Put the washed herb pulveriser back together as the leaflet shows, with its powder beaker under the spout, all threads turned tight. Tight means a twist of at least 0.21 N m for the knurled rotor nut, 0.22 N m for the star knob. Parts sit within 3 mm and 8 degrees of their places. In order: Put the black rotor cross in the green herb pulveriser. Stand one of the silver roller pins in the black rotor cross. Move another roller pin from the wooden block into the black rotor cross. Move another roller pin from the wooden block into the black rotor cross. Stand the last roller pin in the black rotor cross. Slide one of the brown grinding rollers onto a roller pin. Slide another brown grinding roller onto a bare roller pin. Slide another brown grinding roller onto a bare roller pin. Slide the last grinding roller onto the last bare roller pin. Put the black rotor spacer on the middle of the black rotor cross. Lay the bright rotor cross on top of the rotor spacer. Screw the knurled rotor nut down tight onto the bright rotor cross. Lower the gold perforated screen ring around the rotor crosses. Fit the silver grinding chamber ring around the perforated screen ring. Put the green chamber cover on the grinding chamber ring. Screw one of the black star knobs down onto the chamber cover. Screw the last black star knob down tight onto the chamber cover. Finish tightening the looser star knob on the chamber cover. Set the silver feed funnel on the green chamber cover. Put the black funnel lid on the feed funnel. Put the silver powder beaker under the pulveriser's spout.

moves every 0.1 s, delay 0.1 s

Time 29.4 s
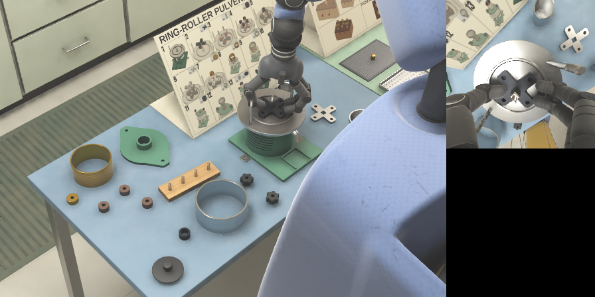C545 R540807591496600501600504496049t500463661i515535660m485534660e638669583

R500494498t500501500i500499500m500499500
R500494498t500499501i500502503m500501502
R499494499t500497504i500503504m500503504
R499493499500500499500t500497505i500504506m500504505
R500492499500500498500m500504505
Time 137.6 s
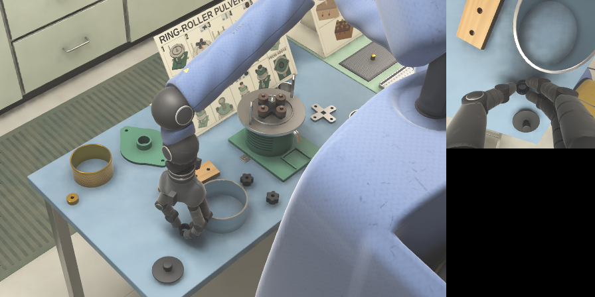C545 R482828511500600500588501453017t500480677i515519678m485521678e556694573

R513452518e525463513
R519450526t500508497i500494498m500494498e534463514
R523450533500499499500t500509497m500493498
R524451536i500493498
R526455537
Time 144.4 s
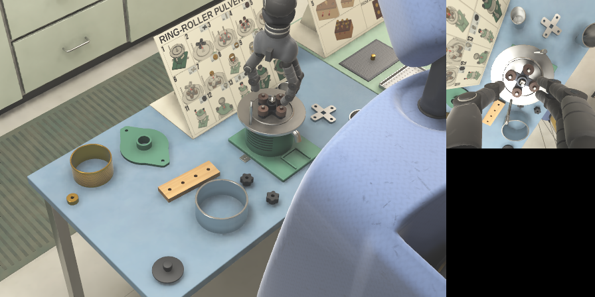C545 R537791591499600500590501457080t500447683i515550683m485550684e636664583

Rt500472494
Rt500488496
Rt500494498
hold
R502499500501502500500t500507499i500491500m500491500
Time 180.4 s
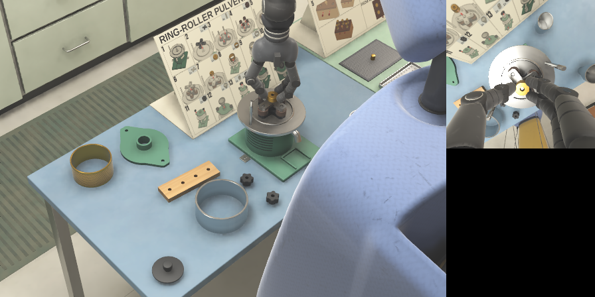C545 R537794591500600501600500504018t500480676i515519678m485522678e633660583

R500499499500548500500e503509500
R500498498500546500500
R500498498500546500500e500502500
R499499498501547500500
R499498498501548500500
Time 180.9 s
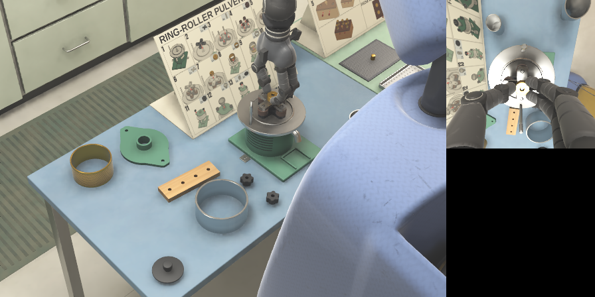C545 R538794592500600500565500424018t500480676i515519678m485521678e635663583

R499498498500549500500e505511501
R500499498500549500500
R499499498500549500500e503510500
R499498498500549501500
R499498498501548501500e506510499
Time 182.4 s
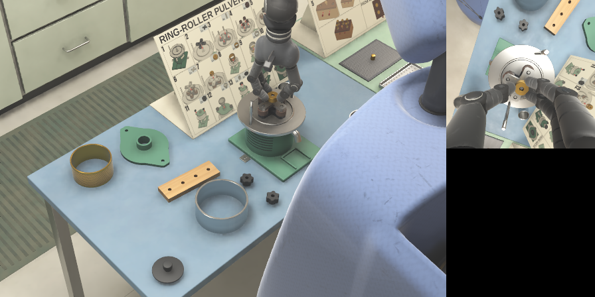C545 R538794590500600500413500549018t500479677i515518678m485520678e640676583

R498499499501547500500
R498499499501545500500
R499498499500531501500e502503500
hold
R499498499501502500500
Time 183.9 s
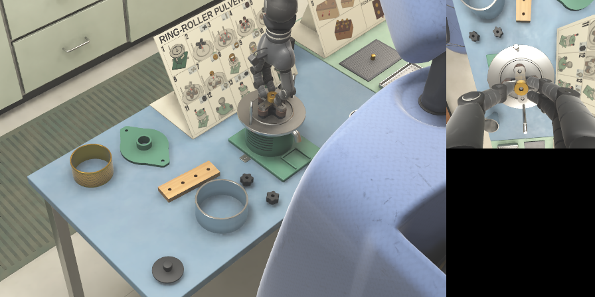C545 R538794590500600500439500579027t500474677i515522678m485525678e639675583

R501498499501453500500t500498500i500504500
R501498499500452500500e500494500
R501499500500451500500
R500498500500451500500
R500499500500452500500e497492500
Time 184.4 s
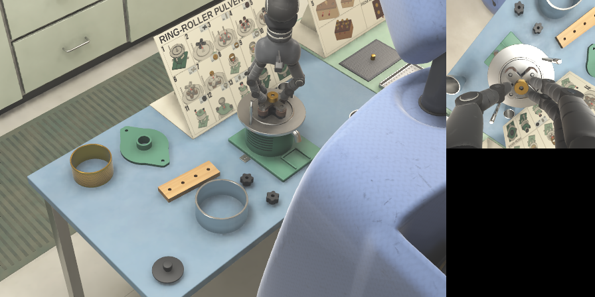C545 R538794591499600500400499501033t500471677i515527678m485527678e639670583

R500498500501452500500
R499498500501452500500
R499498499500452500500e495492500
R499498499500454500500
R498498499501455500500
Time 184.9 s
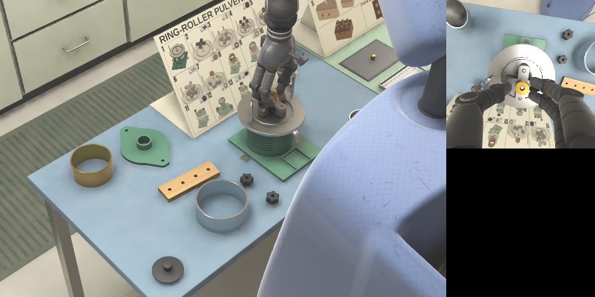C545 R538794591500600500431499427033t500471677i515527678m485527678e637665583

R499498500501455500500e499501501
R499498500500453500500
R499499499500452500500
R499500498501452500500e494494500
R498498498501452500500
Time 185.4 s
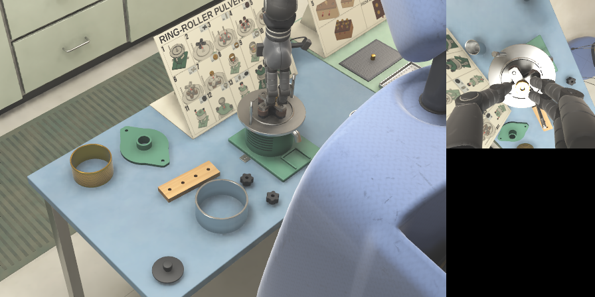C545 R538794592500600500522500402033t500471677i515527678m485527678e635663583

R498498498500452500500e494491500
R499498498500452500500
R499498498500452500500e495491500
R499498497500452500500
R499498497501451500500e494489499
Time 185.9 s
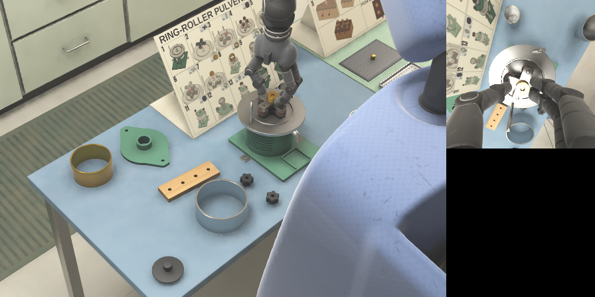C545 R537794591500600500591500458033t500471677i515527678m485527678e632657583

R500499497501451500500
R499498498500452500500
R499498498500452500500e495489499
R500498498500452500500
R501498497500452500500
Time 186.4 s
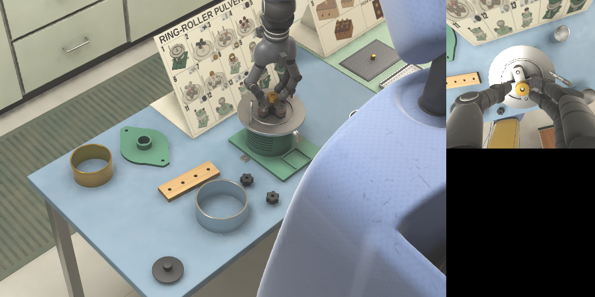C545 R537794591500600500588500547033t500471677i515527678m485527678e629651583

R500498497500452500500e495490499
R501499497500452500500
R500498498500453500500
R501498498500468500500e495493499
hold
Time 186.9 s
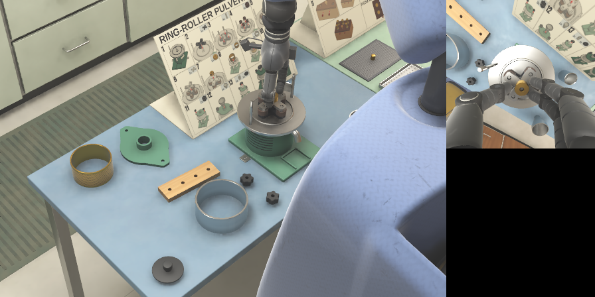C545 R537794590500600500520500598033t500471677i515527678m485527678e625645582

R500499499500498500500
R500499499
hold
hold
R499498498500502500500t500505500i500495500m500495500e503507501
R500498498500504500500e506511502
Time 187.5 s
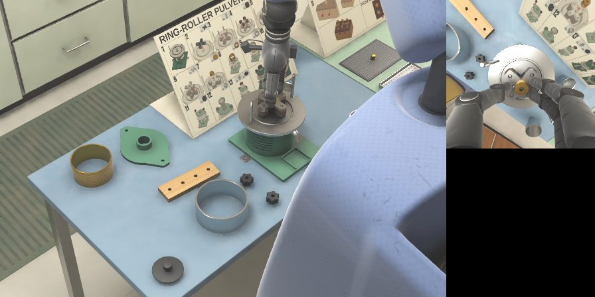C545 R537794590500600500515500599033t500471677i515527678m485527678e625644582

R500498498500505500500t500505500i500495500m500495500e505510502
R500498499500508500500t500505500i500495500m500495500e503506501
R499499499500517500500t500505500i500495500m500499500
R499498499501527500500t500502500i500495500
R499498499501537500500i500499499m500498499
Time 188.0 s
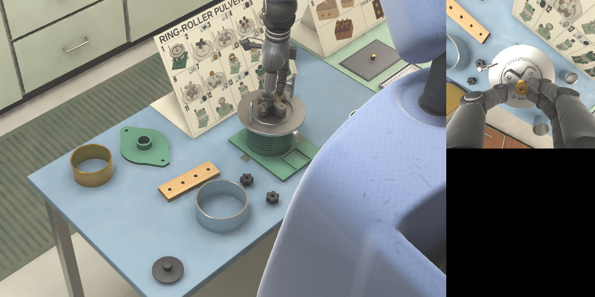C545 R537794590500600499531501595021t500478677i515520678m485522679e627647582

R499499499500544500500t500505498i500498499m500494498e505513502
R500499499500547500500t500509497i500495498m500491498
R499499500500548500500t500511496i500493498m500490497
R500499500500548500500e505512501
R500498499500548500500
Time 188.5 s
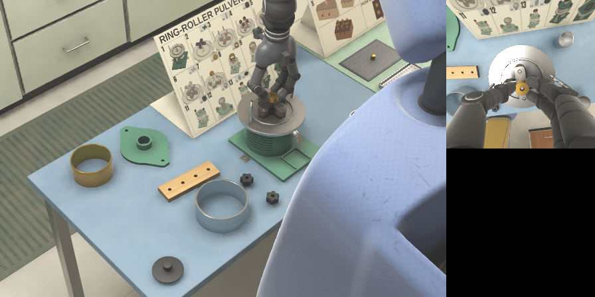C545 R537794591500600500586500551019t500479677i515519678m485522678e630653583

R499498499500548500500
R500499499500548500500e504511501
R500499499500548500500
R500498499500548500500
R500498499500548500500
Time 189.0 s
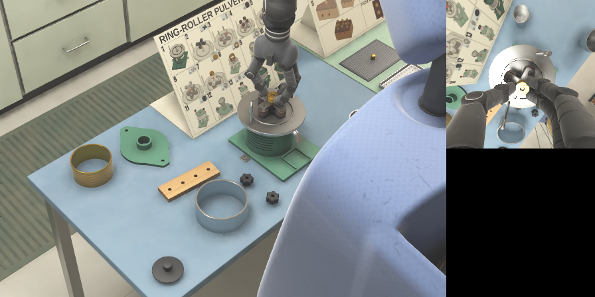C545 R537794591500600500593500463018t500479677i515519678m485521678e633658583

R500499499500548500500e502512501
R500499498500548500500
R500498498500548500500e503509500
R500499498500548500500
R500499498500548500500
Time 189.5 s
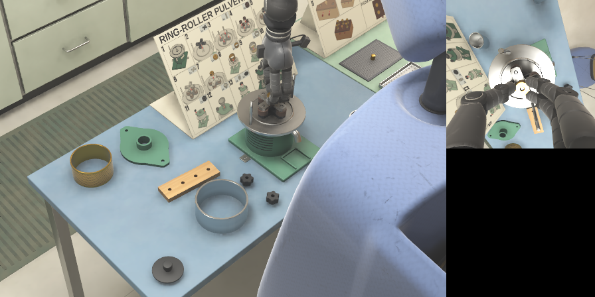C545 R538794592500600500518500402018t500479677i515519678m485521678e636664583

R500499498500548500500e503510500
R499498498500548500500
R499498498500548500500
R499499498500548500500e501510500
R499499498500548500500
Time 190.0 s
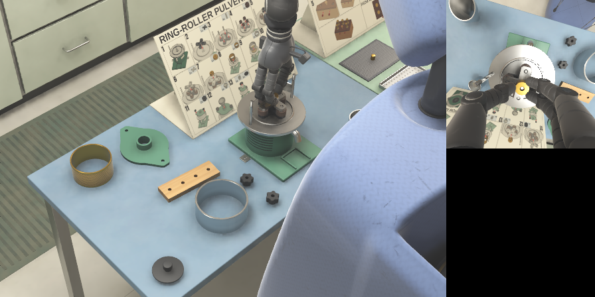C545 R538794591500600500441500420018t500479677i515519678m485521678e638669583

R498498498500548500500e502510500
R499499498500548500500
R499499498500548500500e503507500
R498499498501548500500
R498499498501548500500
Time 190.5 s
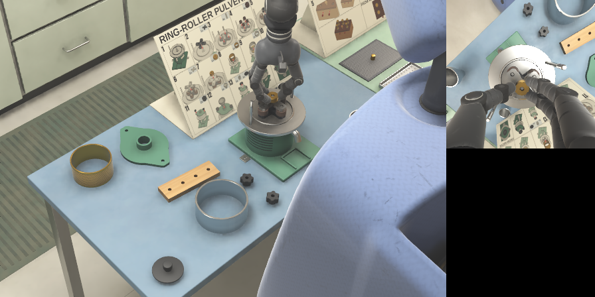C545 R538794590500600499400500507018t500479677i515519678m485521678e639673583

R498499498500548501500e504508500
R499499498500548501500
R499498499500548500500
R498499499500545500500
R499499498500528500500e500504500
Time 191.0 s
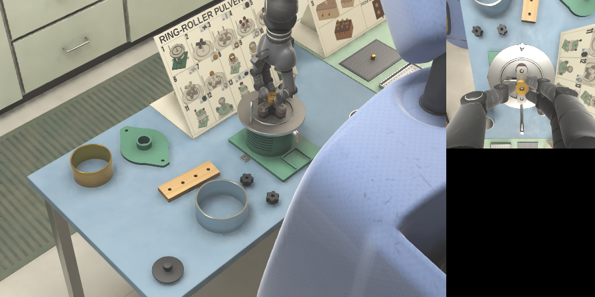C545 R538794590500600500444500583018t500479677i515518678m485520678e640678583

R499498499500510500500
hold
hold
R500499499501498500500t500508497i500496498m500494498e499497501
R500499499501497500500t500503499i500499499m500498499e499494501
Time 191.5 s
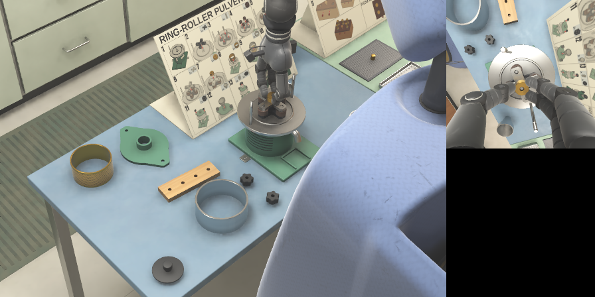C545 R538794590500600499467501594018t500479677i515518678m485521678e640678583

R500499499501495500500t500499500i500501500m500501500e499492501
R500498499501492500500t500498500i500502500m500502500
R500499498501485500500t500497500i500503500m500504500e498492500
R501499498500475500500t500496500i500505500m500505500
R501498499500464500500t500495500i500506500m500505500
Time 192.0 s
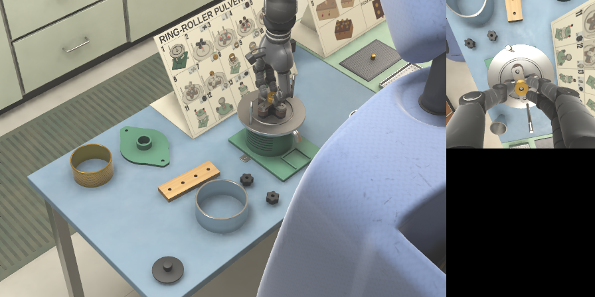C545 R538795590500600501454499589023t500476677i515520678m485522678e639674583

R501498499500456499500t500497500i500505500m500503500
R501498499500453499500e497494500
R500498500500452500500
R500498500500452500500e498493500
R500498500500452500500
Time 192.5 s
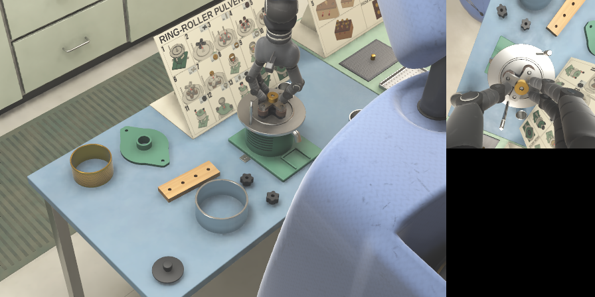C545 R538795590500600500404500528032t500472677i515526678m485527678e638670583

R500498500500452500500e496491500
R500499499501452500500
R499498500501454500500
R499498500500455499500
R499498500500454499500
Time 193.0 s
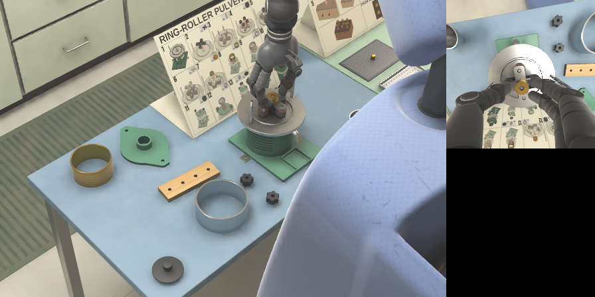C545 R538794591499600501414500449032t500472677i515526678m485527678e637666583

R499499499500453500500
R499499498500453500500
R499498499501452500500e496492500
R499498499501452500500
R498498499500452500500
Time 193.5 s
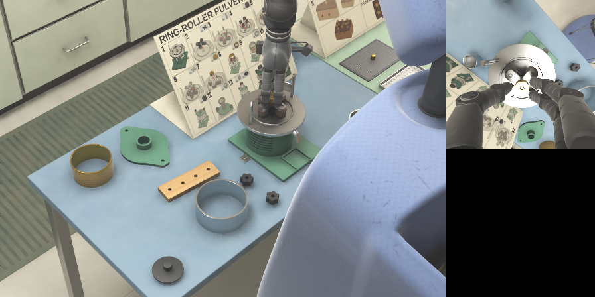C545 R538794591500600500485500401032t500472677i515527678m485527678e635662583

R499499498500452499500e494491500
R499498498500452499500
R498498498500452500500
R499498498500452500500e495492500
R500498498501452500500
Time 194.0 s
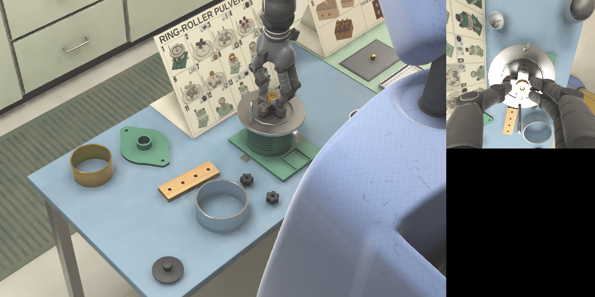C545 R537794591500600500576500435032t500472677i515527678m485527678e632657583

R498498498500452500500e494491500
R500500497500452500500
R499498497500452500500e493490499
R500498497500452500500
R500498498500452500500e493488498
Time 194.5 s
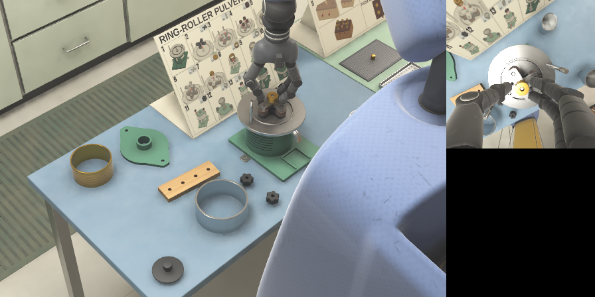C545 R537795591500600500598500520032t500472677i515527678m485527678e628651583

R500498498500452500500
R500498497500452500500
R501498497501452500500
R501499497501453500500e490488498
R501499498500468499500
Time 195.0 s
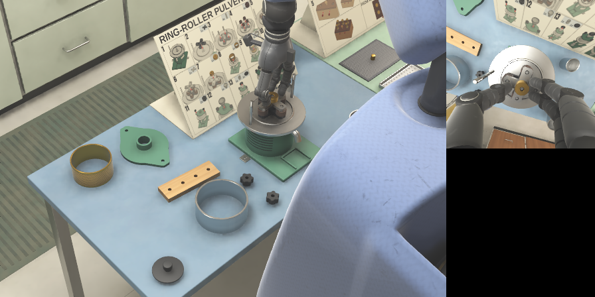C545 R537794590500600501544500590032t500472677i515527678m485527678e625644582

hold
R500499499500498500500
hold
hold
R500498498
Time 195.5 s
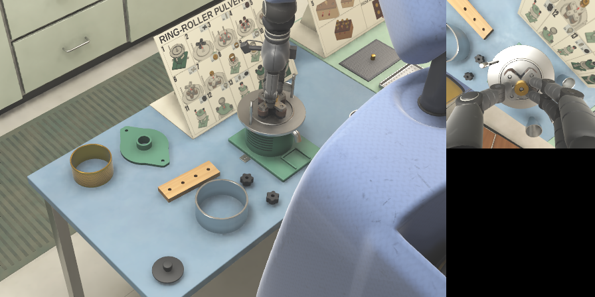C545 R537794590500600501516499599032t500472677i515527678m485527678e623641581

hold
hold
R500499498500502500500t500503499i500498500m500498500e504508502
R501499498500504500500t500506499i500496500m500495500e508514503
R501499498500505500500t500506500e508516503
R499498498500508500500i500496500m500495500e508515502
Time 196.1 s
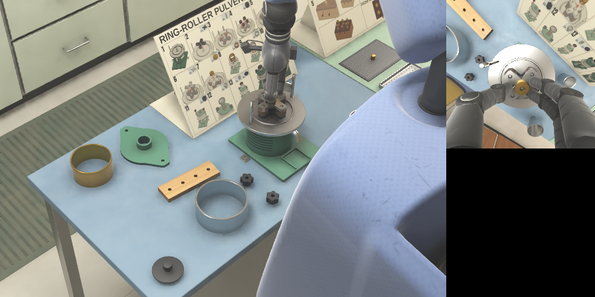C545 R537794590500600501519500598029t500474676i515525678m485525678e625644582

R498498498500517500500t500504500i500496500m500495500e513524503
R499498499500527500500t500505500i500496500m500499500
R499499499500537500500t500501500i500500501
R499499499501545500500t500504498i500499499m500496498
R499499500501548499500t500507497i500496498m500493498
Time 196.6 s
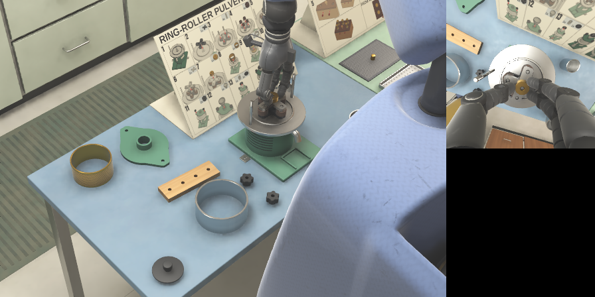C545 R537794590500600500550500587021t500478677i515521678m485523679e630652583

R499499500500549500500t500510496i500493497m500491497
R499499500500549500500
R500498500500549500500e503511501
R500498500500549500500
R501498500500549500500
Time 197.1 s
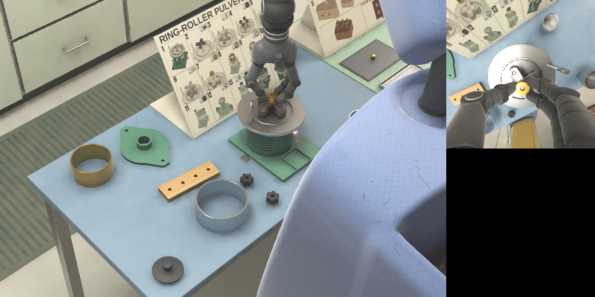C545 R537795591501600500600499504019t500479676i515520677m485521678e632659583

R501498500500548499500e504512501
R501498499501548499500
R501499499501548500500e501502500
R501498499500546500500
R501498499500545500500e504506500
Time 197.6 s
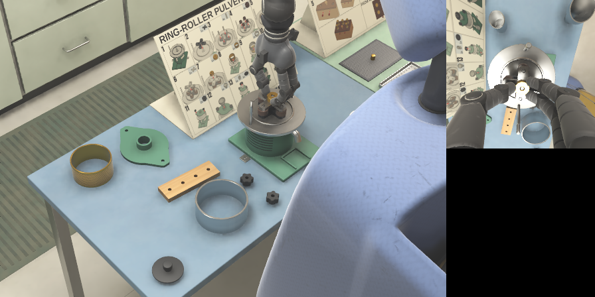C545 R537795591501600500564499423019t500479676i515520677m485521678e634664584

R501499498500547500500
R502498498500548500500
R502498498500549500500e504510499
R501498497500549499500
R501498497500548500500
